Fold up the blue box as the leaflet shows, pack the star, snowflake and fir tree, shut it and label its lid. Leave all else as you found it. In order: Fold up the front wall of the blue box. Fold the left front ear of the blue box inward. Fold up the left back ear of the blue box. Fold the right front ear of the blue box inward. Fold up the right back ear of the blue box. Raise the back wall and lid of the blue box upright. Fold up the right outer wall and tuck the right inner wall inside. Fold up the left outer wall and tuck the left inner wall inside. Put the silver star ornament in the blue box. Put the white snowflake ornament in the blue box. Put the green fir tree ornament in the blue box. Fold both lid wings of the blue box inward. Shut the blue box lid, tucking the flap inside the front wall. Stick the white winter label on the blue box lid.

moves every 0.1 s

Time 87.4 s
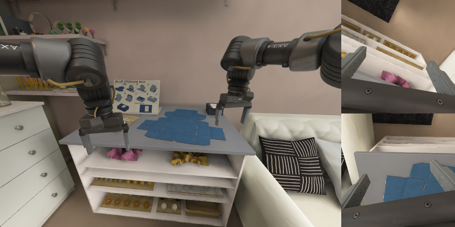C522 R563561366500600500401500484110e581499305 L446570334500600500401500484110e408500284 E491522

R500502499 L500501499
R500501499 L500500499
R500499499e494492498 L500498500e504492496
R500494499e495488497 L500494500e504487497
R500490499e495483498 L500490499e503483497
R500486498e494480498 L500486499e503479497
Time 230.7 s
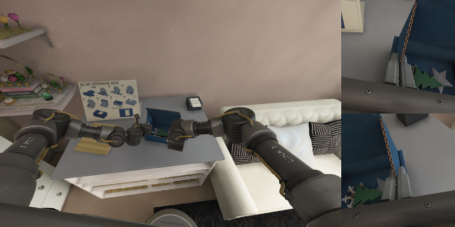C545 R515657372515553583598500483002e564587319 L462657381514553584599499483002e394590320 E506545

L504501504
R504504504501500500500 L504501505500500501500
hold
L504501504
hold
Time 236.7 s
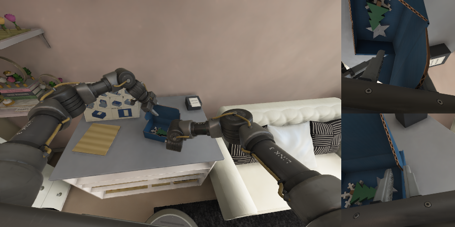C546 R512657371516552584598499482020e558588316 L479635385542588521518469594048e406573330 E506545

R498502493494503502500e495504498
R493502485489507504480e482496500
R491500479487508506500e468470505 L500502500
R494498480488509506500e470461507
R496499484490510509500e482466506
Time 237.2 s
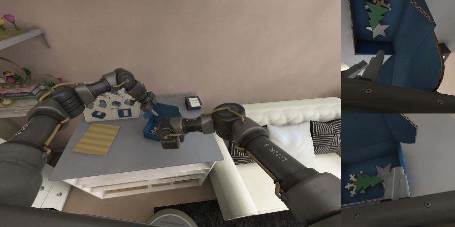C546 R509657362519567572596503472000e549583317 L478635385542588521518469594049e405573330 E506545

R494504491495511517500e502484504 L501502500
R490507497500511524500
R489510500503511529500
R489510501504511531500
R489509502504512533500
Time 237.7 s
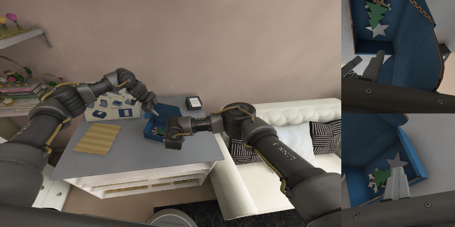C545 R505659361503570571579542455000e560583319 L480635386542588521518469594049e409573331 E506545

R489509502504512533500
R489508501504511532500
R488508500504511532500e519502499
R487507500504511532500e512498500
R487506500504510530500e505496501
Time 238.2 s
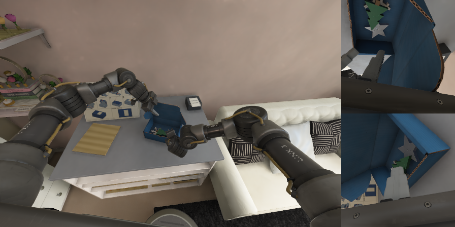C546 R497662360482561577536577447000e570586317 L480635386542588521518469594048e407573330 E506545

R489504500504508524500e500494502
R492503499503506517500
R495502500501503509500
hold
hold
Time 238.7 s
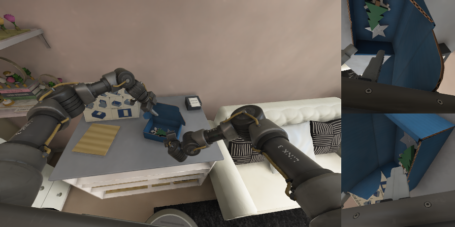C546 R494662360476555580517584448000e568586317 L478634385542588521518469593049e405573330 E506545

hold
R505501498495495501500 L499494506500500500540
R509498495489490501500 L497486509500500500540
R515494491483485501500 L494477510500500500540e499475503
R518491487478481501540 L493473504500500500534
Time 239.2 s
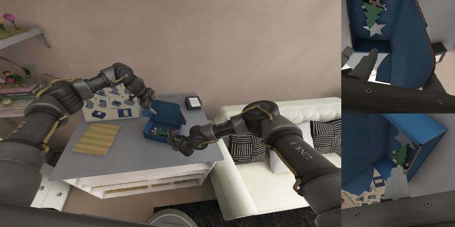C546 R497660357465566566524575438000e576581318 L476628388542588521518469593078e405569330 E506545

R522489485476478500540 L488466499
R524489485477477497540 L484463493501500500460e481469496
R527491487484478488531 L478466491501503501460
R529493490492479480500 L474473489502507502460e475467491
R530494493498480474500 L467486488505513504460e472474487
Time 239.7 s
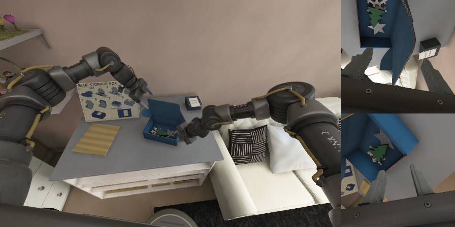C546 R509655351461586532557550435044e587564318 L466613384541589521523467591088e396558328 E506545

R531495496501480473500 L461498486507519507500
R532495497502480472500 L456507484509525509460
R532495497503481472500e476467502 L455510485510528510472
R531494497503481472500e476473501 L459515487511529511500
R531494498503482473500e478483501 L464520489510529513500
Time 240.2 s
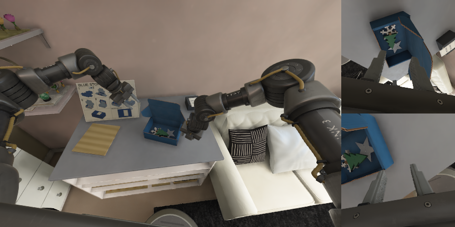C546 R524651349493596528590518461044e577549320 L446616377536591519564461566044e382554320 E506545

R526495499502485478500e483483500 L474526493510529514500
R520497500502489484500 L482532496510529515500
R512500501501494491500 L487536499510528515500
L490537501509527516500
L491537502509527516500
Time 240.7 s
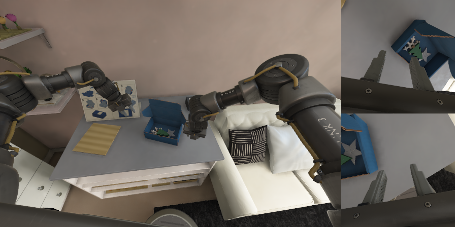C545 R532650349508595531597500474044e573546322 L439632376522595521594474522044e383557320 E506545

L491537502510527516500
L491537502510527516500
L492534502509526515500
L494528502507522512500
L495522502506516509500
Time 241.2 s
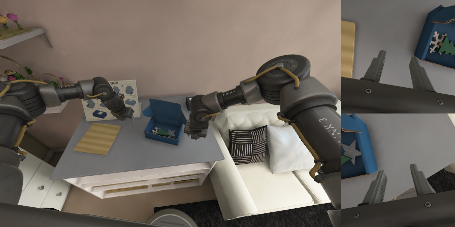C545 R533650350508595531596500474044e575546322 L435647377510595529598497479044e386563322 E506545

L497513501504509505500
hold
hold
hold
hold
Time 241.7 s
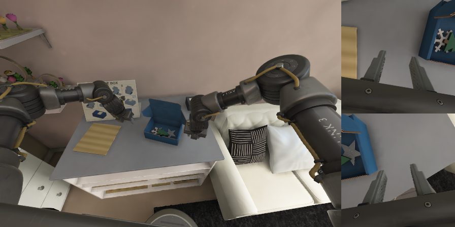C545 R533650350508595530596500474044e574546322 L433649376508595530596500474044e385564321 E506545

hold
hold
R499501501 L498501501
L497500500
hold
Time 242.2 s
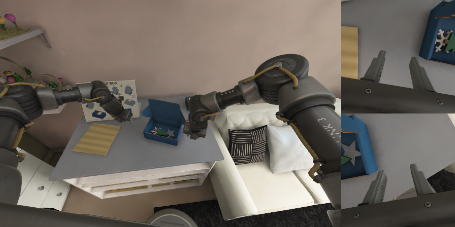C546 R531650349508595530596500474044e572546321 L431649375508595530597500474044e382564319 E506545

L499501500
hold
hold
hold
R501500501 L501499501
R501493502e500484499 L501492501e499485500
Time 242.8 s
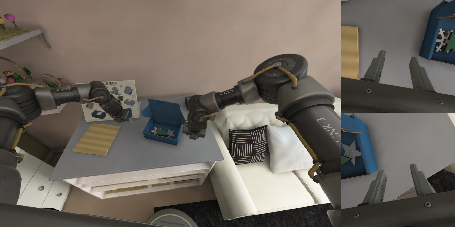C546 R530650349508595530596500474044e571546321 L430649375508595530597500474044e381564318 E506545

R501484502e501475499 L501483501e499476500
R501476501e500467499 L501476501e499470500
R501475500e500467499 L501476500e499470499
R501479500e500469499 L501479500e499472500
R501486501e500476499 L501486501e500477499
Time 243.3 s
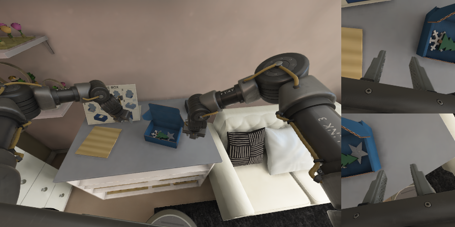C546 R530649349508595531596500474044e571545321 L430648375508595531597500474044e380563319 E506545

Le500487500
hold
hold
hold
hold
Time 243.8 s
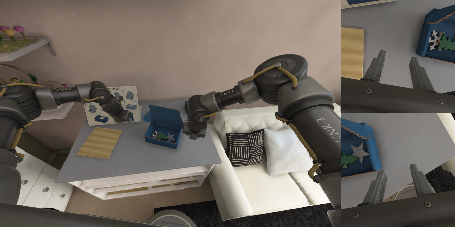C546 R531650349508595531596500474044e571546321 L431649375508595530597500474044e381564319 E506545

hold
B493500493
B480501478
B464501460
R503499496 L503497496 B452502448
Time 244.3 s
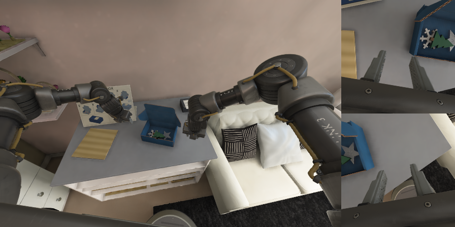C546 R530651348508595529596500474044e571546317 L430650374509595530596499474044e381563315 E506545

R502497492 L502496493 B446503442
B444503438
B448503444
B458502455
B473501470
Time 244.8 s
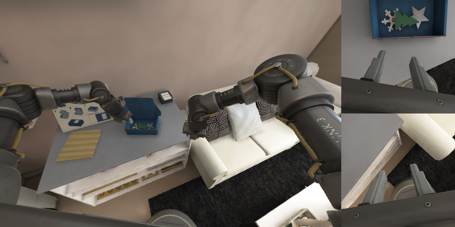C545 R531649350508595531596500474044e571546323 L431648376508595531597500474044e381564320 E506545

R501504506 L501504505 B490500490
R502505507 L501504506 B502500508
B510500522
R507507508 B515500536
R509505507499499501500 L509502506 B519501548
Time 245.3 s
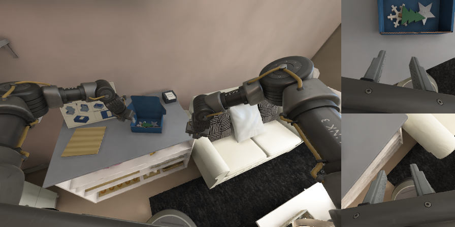C545 R539649353509595531597499474044e586548325 L439649379509595531597499474044e396564327 E506545

R509505506 L509501505 B521501559
B524501567
R505505506 L506502505499500501500 B525501571
L504504506 B525501572
B524501570
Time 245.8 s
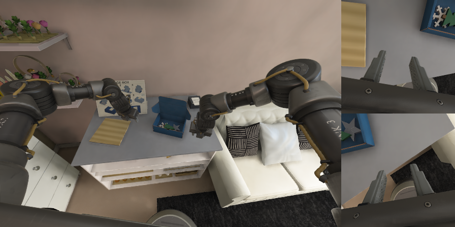C545 R545650355508595531597500474044e595549327 L444649381508595531597500474044e405564331 E506545

B522501563
B518500552
B513500536
R501493490 L502491490 B508500521
hold
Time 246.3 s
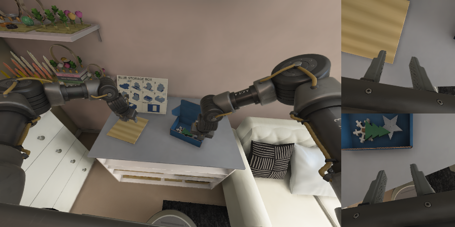C547 R546649345509595529597499474044e601543311 L446649371509595530597499474044e406559315 E506545

R512497487 L514491485
hold
R511502501
R504506510 L505507506
hold
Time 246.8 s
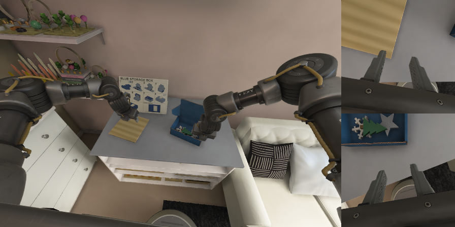C546 R547648347507595531597501474044e600543318 L446646374508595532597501474044e405559323 E506545

hold
hold
hold
hold
hold
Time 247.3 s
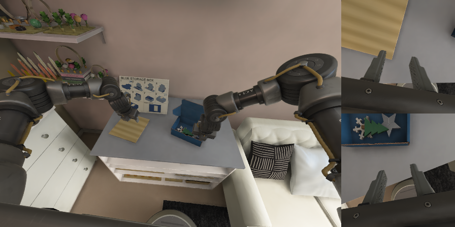C546 R547648347508595531597501474044e602543317 L447646374508595531596500474044e406559323 E506545

R512506509504495498488 L512505509502506499488
R525511516509488496500e473510506 L526508516505513498500
R544516526514480495500e499525503 L545509523508520497500
R556521534517476494500e519538496 L559511528510525497500
R560524539519474494500e528542491 L565512532512527497500
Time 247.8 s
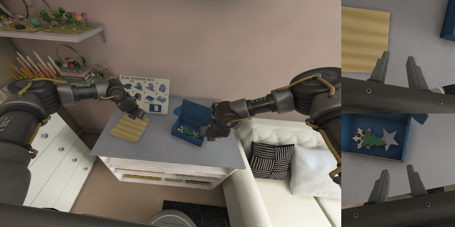C546 R561651354506588547600496495032e619552312 L461649381519591537588501452032e413563324 E506545

R552524541519475496500e524537488 L564515533512528496500
R540519536517479497500e513529491 L561516533511528495500
R530514526513484497500e503524496 L559516533511529495500
R517509515508491499500e488516506 L559515532512529495500
R507505509e476504517 L559513531512528495500
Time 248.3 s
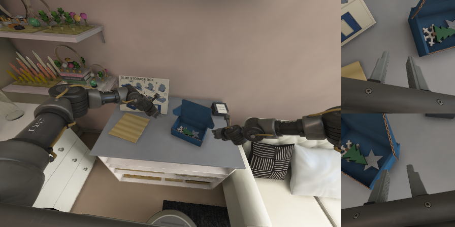C546 R580658366496575566596485524032e642568297 L490655396544581539556509418032e431572329 E506545

L551512525510523496500
L539510520508517497500
L522507512504510498500
hold
L502502501500501500500
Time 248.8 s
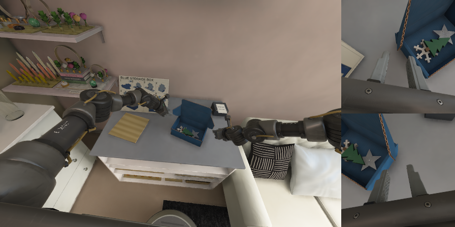C546 R580659366495574567596484524032e641568297 L505658404557575535534517408032e447578331 E506545

hold
hold
R498503506
hold
L503504501
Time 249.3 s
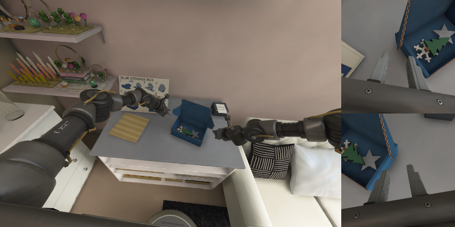C546 R580659366495574567596484524032e641568297 L505658404557575535534517408032e447578331 E506545

L504504501
hold
hold
hold
R496507514 L509506504499498499500
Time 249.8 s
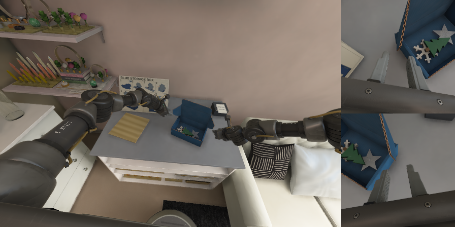C546 R580659366495574567596484524032e641568297 L506659404557575535534517408032e448578331 E506545

R494511522500500503500 L516510508499497499500
R493513527500500502500 L520513510499497499500
R494511525500500501500 L518512511499497499500
R497509516 L512510507
hold
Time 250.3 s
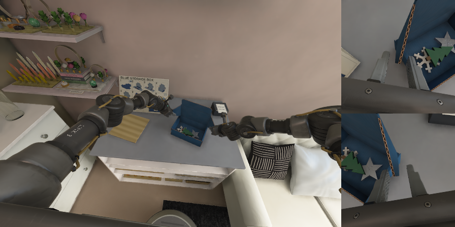C546 R577662375495574567596485525032e635571301 L512662407557574536538515409032e459583329 E506545

R500504501500500500500
R501503500500500500468 L502502501500500500468
hold
R502505503
hold
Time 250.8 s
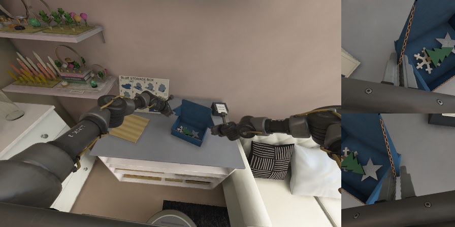C546 R577662375495574567596484525010e635571301 L512662408557574537539516409007e460583329 E506545

hold
hold
L501502501
hold
hold
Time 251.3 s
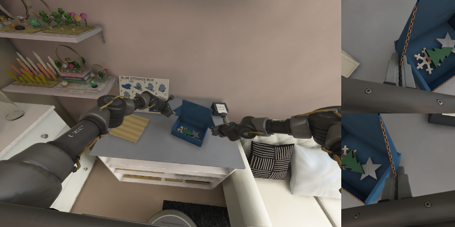C546 R578662375495574567595483526002e636571301 L513662407557573537538516409002e460583329 E506545

L500503503499499501500
hold
hold
hold
hold
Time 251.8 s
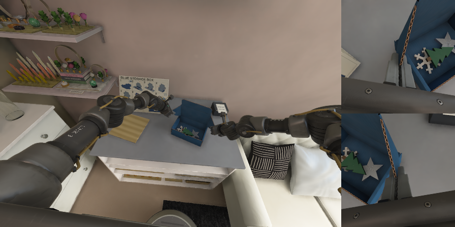C546 R577662376495574567596485524002e635571301 L512662408557574537539516409002e459583329 E506545

hold
hold
R504505501
R504506501
R504506501
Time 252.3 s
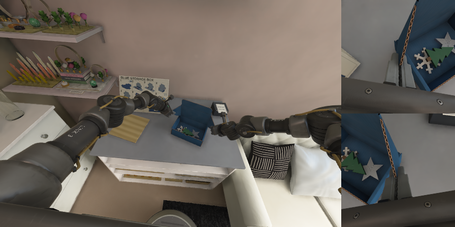C546 R577662376495574567596485525002e635571301 L513662408557574537539516409002e460583329 E506545

hold
R503505501
hold
R502506501500501501500 L501503501499498500500
R498508503501507502500 L502504499498493500500
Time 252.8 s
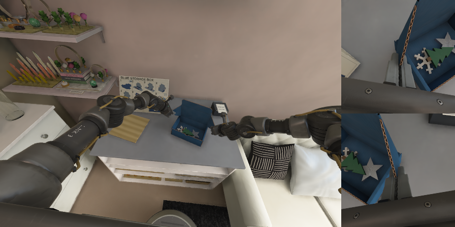C546 R577662376495574567596485524002e635571301 L513662408556573538540516410002e459583329 E506545

R494508504501514504500 L504505496497486499500
R488508505502522506500 L506505493496479497500
R486509506503527507500 L509506491496473495500
R486509506504529507500 L512505491496471494500
R489509504503529506500e423531525 L514505491496470494500
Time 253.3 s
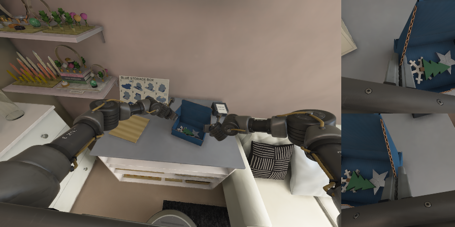C546 R572663377516571569598494483002e626579305 L516663403543571555574508433002e453587328 E506545

R491508503502528505500e419531523 L515504493496472494500
R491507503503526505500 L515505494497474494500
R492510502506519503500 L512507495500481493500
R494513500510512499500 L506511495506489492500
R496519497516504493500 L501517494514497491500
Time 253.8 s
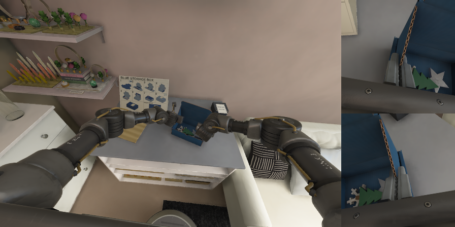C546 R566665376536564568588502452002e611589308 L519665399531564570592499461002e456595325 E506545

R497523494520500489500 L497521493520501490500
R498522494518497489500 L496520494519503492500
R499517497513497491500 L496516497515504495500
R500512501507498495500 L499509500509503498500
hold
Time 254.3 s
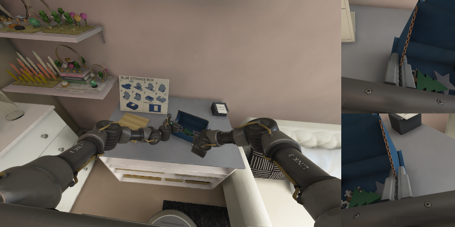C546 R566671373540541582590500456002e600594309 L517671397540541582590501456002e451607318 E506545

hold
hold
hold
R503502500
hold
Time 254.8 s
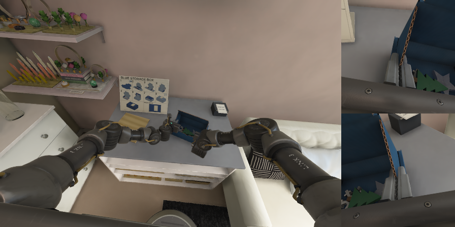C546 R566671372540541582590500456002e600594309 L518671396540542582590501456002e451607318 E506545

L501503502
hold
hold
R503502501500500500500
hold
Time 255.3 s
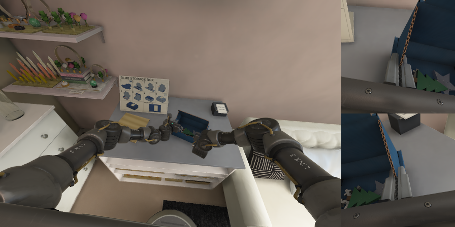C546 R567671371540542582590500457002e601594309 L518671396541542581589500455002e450607319 E506545

hold
hold
hold
R501503503501501500517
hold
hold
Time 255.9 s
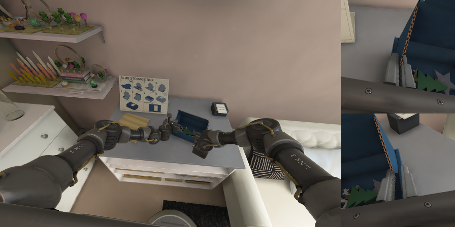C546 R567671371540542581590499456019e601594309 L517671397539542582590501456002e450606319 E506545

hold
R497503502499499502500
R489505495493499505500
R486505490487498508500
R492502489485498511500
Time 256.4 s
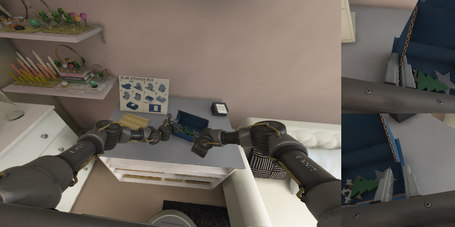C546 R563672367536554576590501456019e605595308 L517671397539541582590501456002e450607318 E506545

R505492494487497517500e508507494
R514480501489497528500e531493492
R522469503488496536529
R530466499485495537500
R528468496486501536500
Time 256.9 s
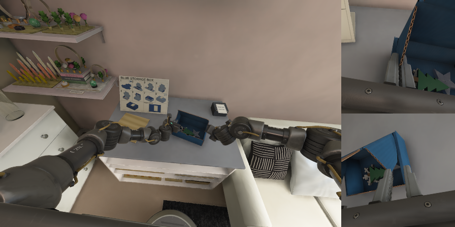C546 R570658364499579561585533459029e637586295 L517671397539542582590501456002e450607319 E506545

R518475500488512531500
R508482505489523526500e474488527
R501486510490531523500e460489539
R500486513490535523500
R500487512489535523500
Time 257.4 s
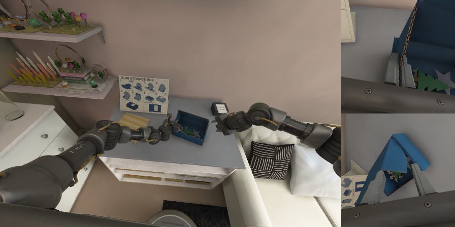C546 R574646366489584553540552425048e645582290 L517671397539542582590501456002e451607318 E506545

R502487511489535523500
R502486510490535522500
R500486511490536523500
R499486511490535522500
R500488511490532521500e455484539
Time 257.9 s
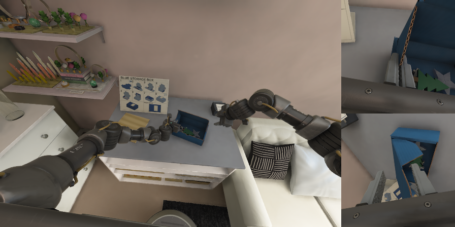C546 R573636371486587547472542413048e642581293 L517671397539541582590501456002e450607318 E506545

R500491509492526517500e458478538
R501495507494518512500e460479536
R502500504496510507500
R501503503498503503500
R501505502
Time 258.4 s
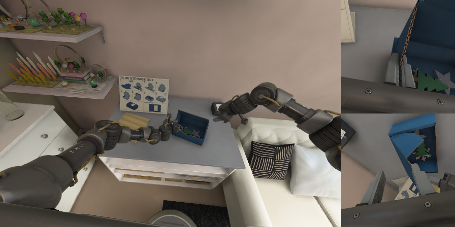C546 R573633373483588544449531420048e641577296 L517671397539541582590501456002e450607319 E506545

hold
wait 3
R501506502
hold
hold
hold
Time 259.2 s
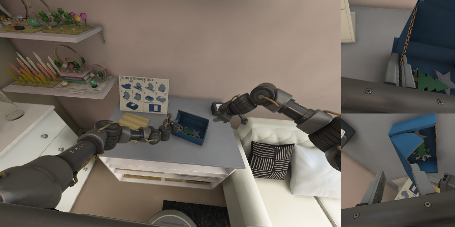C546 R573633373483588545449531420048e641577296 L517671397539542582590501456002e450607319 E506545

R499501510499499501500
R496498519499498501500
R483498524499498501500
R469501522
R459503521
